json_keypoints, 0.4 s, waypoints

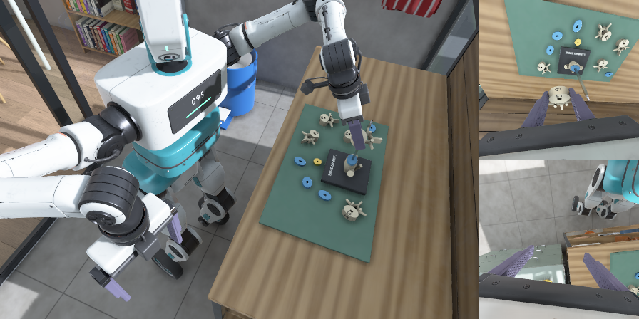R 347 -371 280, 0 0 -100, 0 100 0, 128. L 534 195 280, 39 22 -89, -51 86 -1, 51. Base. Camera 600 -444 889, -35 50 -79, 80 60 2
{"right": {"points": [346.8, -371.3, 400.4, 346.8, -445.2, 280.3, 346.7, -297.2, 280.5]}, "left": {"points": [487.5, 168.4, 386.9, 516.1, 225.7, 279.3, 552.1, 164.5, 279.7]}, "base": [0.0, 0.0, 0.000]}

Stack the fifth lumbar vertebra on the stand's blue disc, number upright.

{"right": {"points": [347.7, -370.3, 399.9, 347.6, -444.3, 279.9, 347.6, -296.3, 279.9]}, "left": {"points": [486.1, 262.9, 412.3, 527.1, 309.6, 304.7, 545.9, 247.3, 304.5]}}
